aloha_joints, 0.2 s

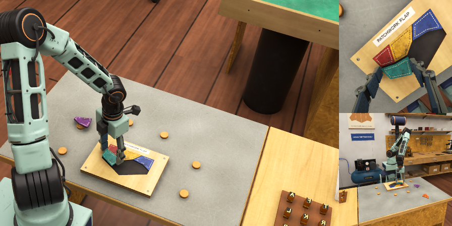R joints -40 38 -51 129 50 37 -22, 395 -25 45, -1 -1 -100, -44 -90 1, 69. Torso joints 414. Base. Camera -469 -412 1209, 68 17 -71, 34 -94 10
[-0.701, 0.655, -0.889, 2.248, 0.877, 0.652, -0.388, 0.50, 0.414, 0.000, 0.000, 0.000]

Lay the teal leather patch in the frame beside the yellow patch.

[-0.692, 0.659, -0.883, 2.248, 0.882, 0.648, -0.396, 0.46, 0.414, 0.000, 0.000, 0.000]
